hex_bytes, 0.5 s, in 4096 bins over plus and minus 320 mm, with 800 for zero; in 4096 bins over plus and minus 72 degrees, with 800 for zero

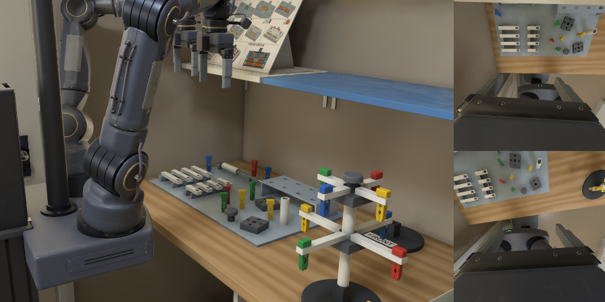R -30 167 1245, 0 100 0, 52 0 -86, 110. L -125 172 1506, 0 100 0, 52 0 -86, 110. Base. Camera 597, 0 28 96, 100 -2 0

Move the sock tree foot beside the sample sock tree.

8027F37FF7FC7FE8000008027F38027FC7FE8000008086C8787
